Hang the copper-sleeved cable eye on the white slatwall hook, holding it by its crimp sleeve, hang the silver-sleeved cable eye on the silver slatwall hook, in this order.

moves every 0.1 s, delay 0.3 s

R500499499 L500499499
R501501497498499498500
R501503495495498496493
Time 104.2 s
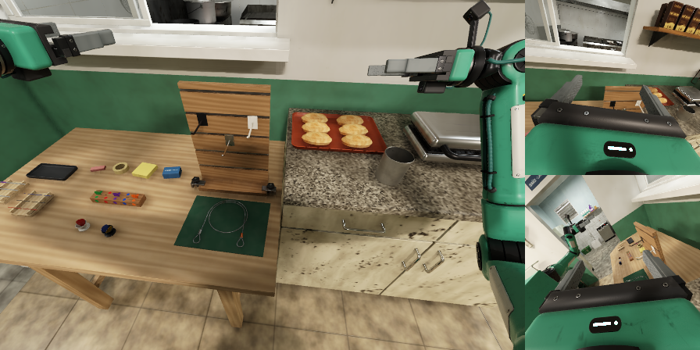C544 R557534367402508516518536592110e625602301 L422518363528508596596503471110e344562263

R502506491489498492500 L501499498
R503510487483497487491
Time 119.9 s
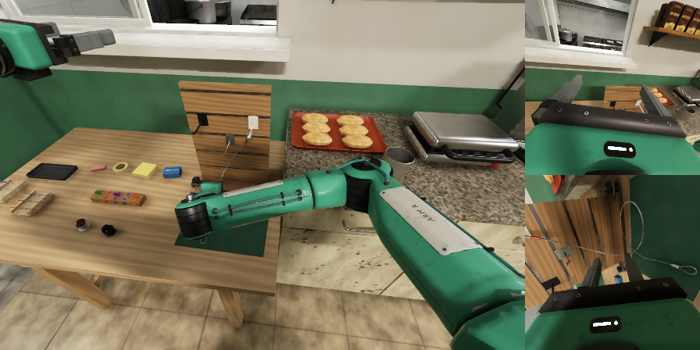C544 R469628365509559580485581443041e555586333 L422519363528508596596503471110e344562263

R488517491499518524497
R488518491499519524500e488528484
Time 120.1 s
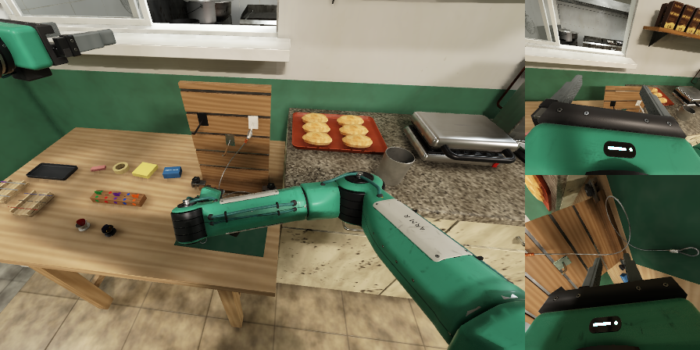C544 R466631363509560579467577445041e554590331 L422519363528508596596503471110e344562263

R488518493499519523500
R487518493499519523500
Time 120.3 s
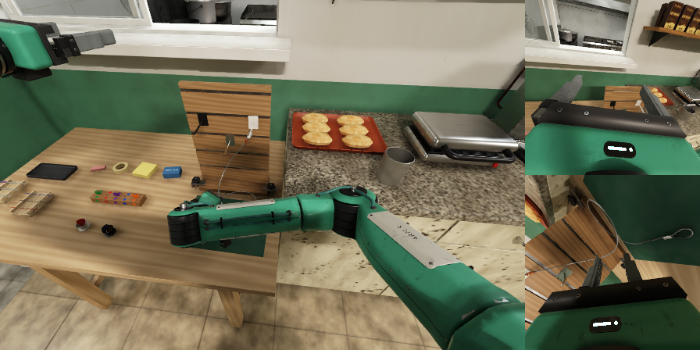C544 R463635362508563577446568451038e552597328 L422518363528508596596503471110e344562263

R487518492499520523500
R488518492498520523500
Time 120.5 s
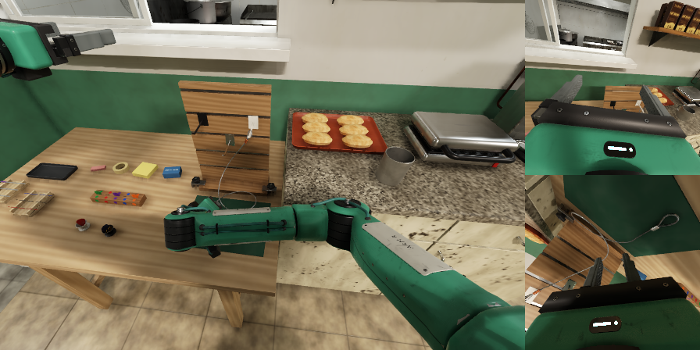C544 R461640360509565575427556460038e549604324 L422518363528508596596503471110e344562263

R488518493498520522497
R489517494498519520500e486517481
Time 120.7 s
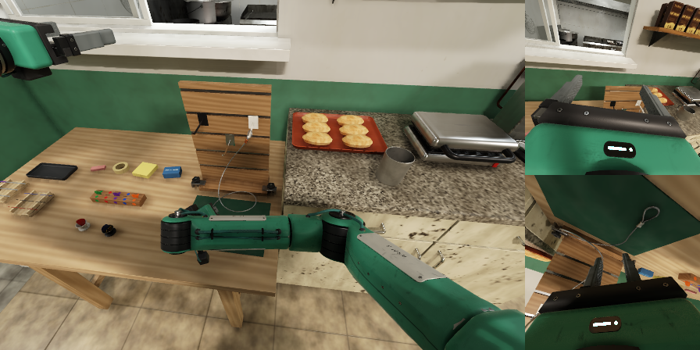C544 R458644359508568573413541472038e547610320 L422518363528508596596503471110e344562263

R490515494498518518500e487513484
R493510495499513513500
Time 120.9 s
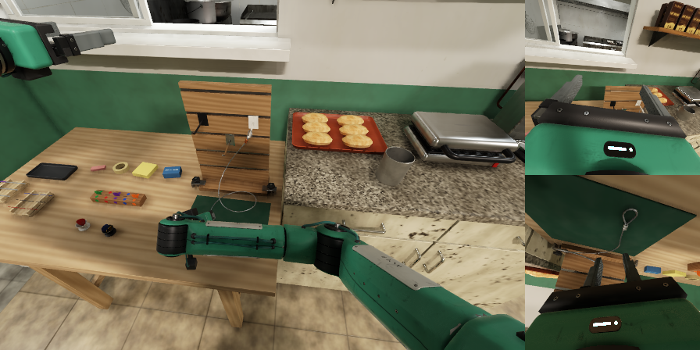C544 R455648357508570571404525486038e544616315 L422518363528508596596503471110e345562263

R496506496500507507500
R499502498500503503500
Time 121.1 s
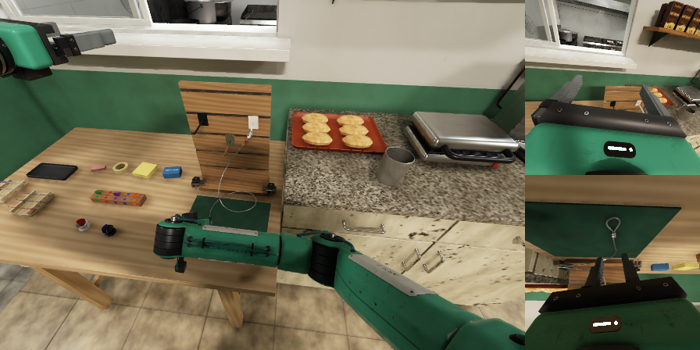C544 R452652356508573568401510500035e541620310 L423518363528508596596503471110e345562263

R500500499
R501499499500500501500
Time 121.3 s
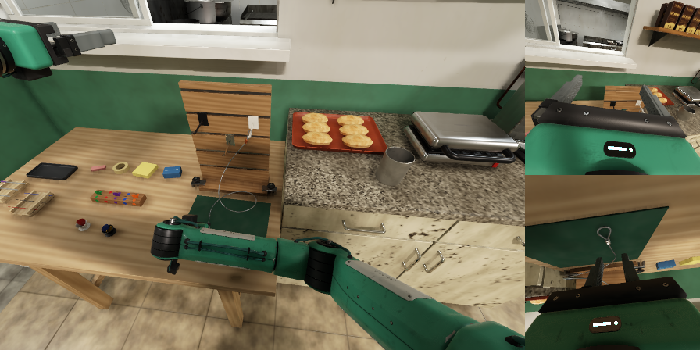C544 R451654355507574567400502509035e539622307 L423518364528508596596503471110e345562263

R501499499
R501500499500500500497
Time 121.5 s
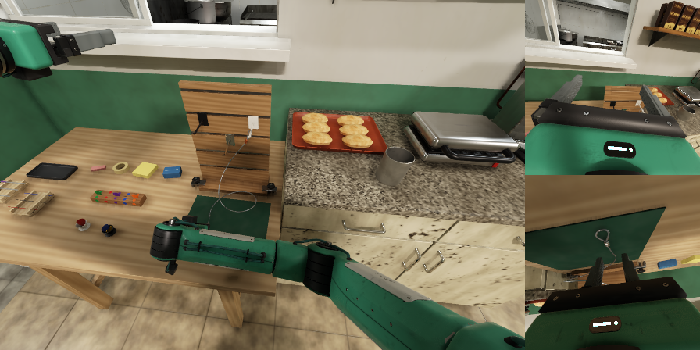C544 R450655355507574567401500511035e538623306 L423518364528508596596503471110e345562263

R502503501500499500500
R504507503500497500492
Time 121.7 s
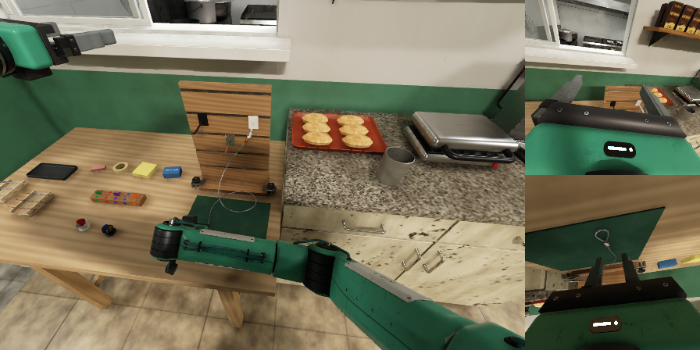C544 R450655355507574567401500511035e538623306 L423518364528508596596503471110e345562263

R506514504500496500500
R506517505500496500500
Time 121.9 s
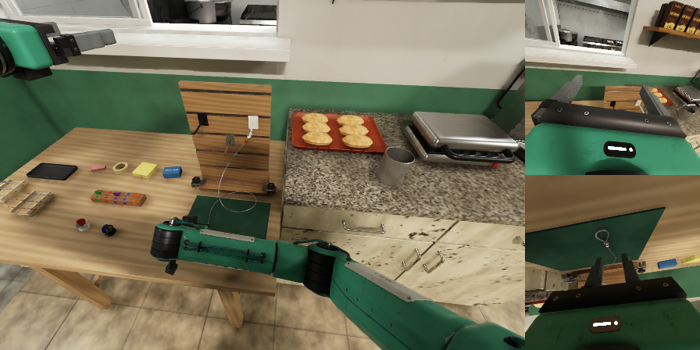C544 R450655355507574567401500510032e538623306 L423518364528508596596503471110e345562263

R504514504
R502509502
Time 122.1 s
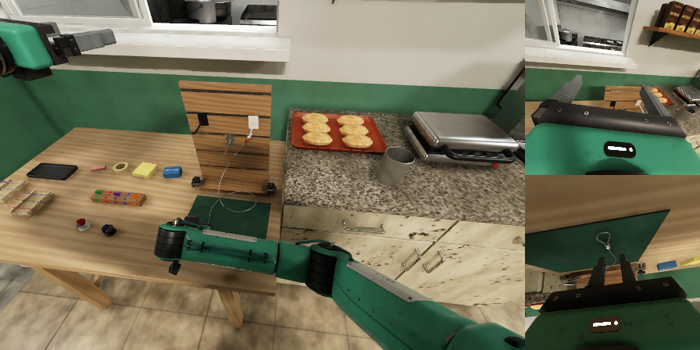C544 R451658356505574567400500508027e539624306 L423518364528508596596503471110e345562263

R501504500500499500500
R501501499500499500497
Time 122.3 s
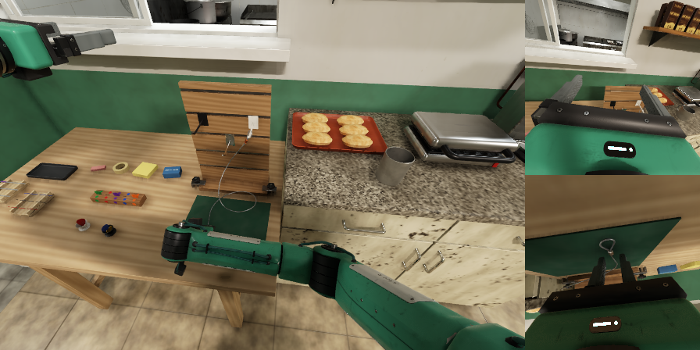C544 R452663358503574567400500505027e542625306 L423518364528508596596503471110e344562263

hold
R501500499500500500476
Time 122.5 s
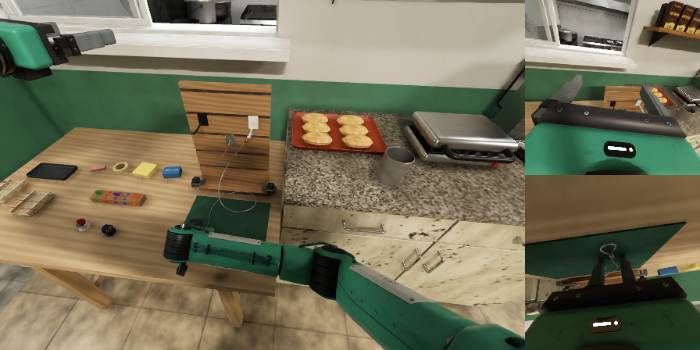C544 R452664358503574567400500505027e542625305 L422518364528508596596503471110e344562263

hold
hold
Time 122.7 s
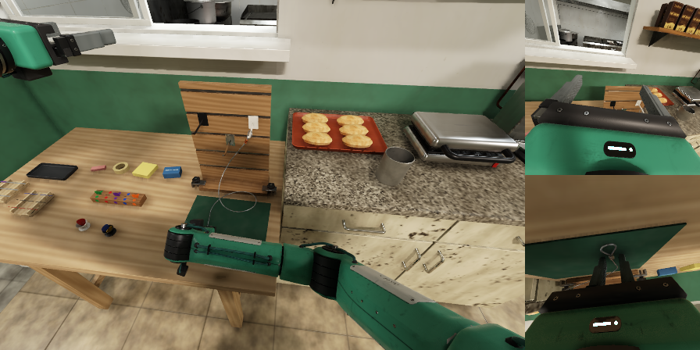C544 R452664358503574567400500504024e542625306 L422518364528508596596503471110e344562263

hold
hold
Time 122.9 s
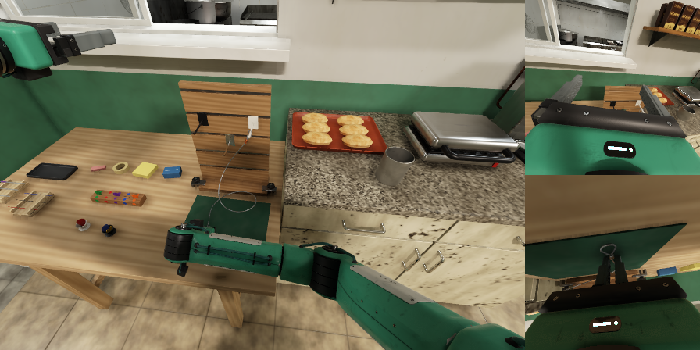C544 R452664358503574567400500504009e542625306 L422518364528508596596503471110e344562263

hold
R501493499501498498500
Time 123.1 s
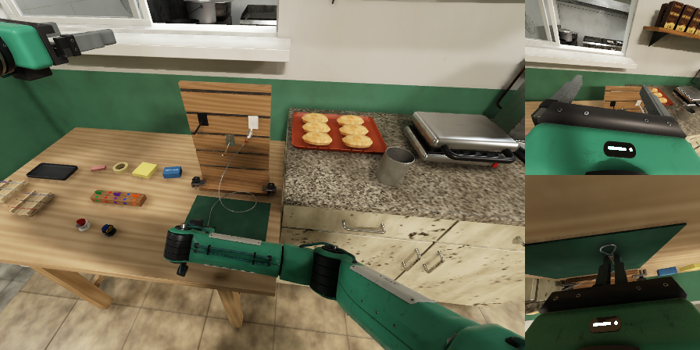C544 R452664358503574567400500504008e542625306 L422518364528508596596503471110e344562263

R501485499502495496500
R502474500503490490500e501484515
R504466501504485484500e502477522
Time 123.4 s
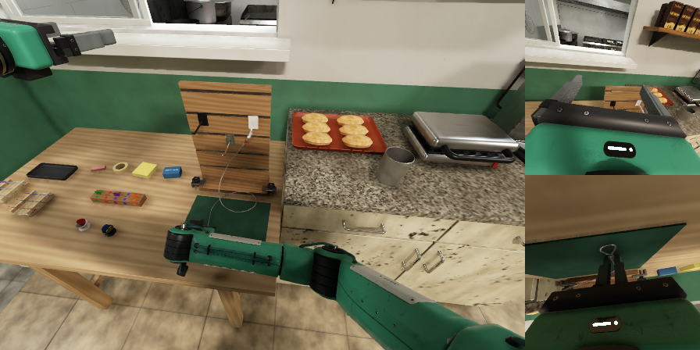C544 R452663358503574567400501503009e542625306 L422518364528508596596503471110e344562263

R505466504504482481500e502474523
R505471506503481479500e502473522
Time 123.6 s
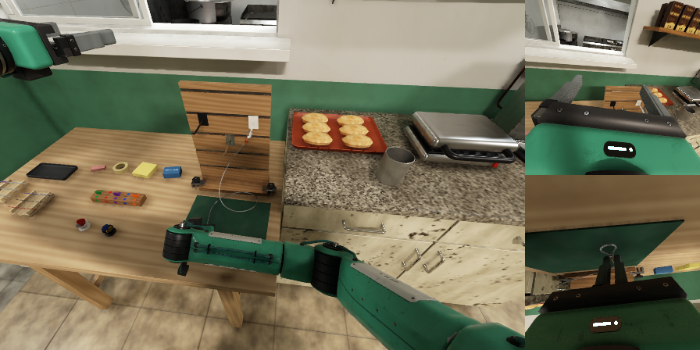C544 R452659358503573569400505498009e543624307 L422518364528508596596503471110e345562263

R505475508502480477500
R506479508501480477500
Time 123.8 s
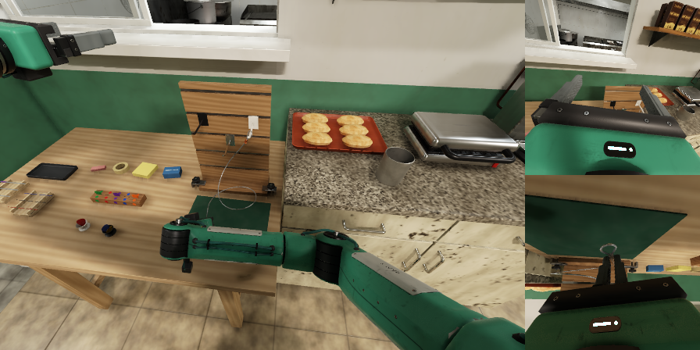C544 R453652358503570571403519486009e543619312 L423518363528508596596503471110e344562263

R507480508501481477500
R508482508501481477500
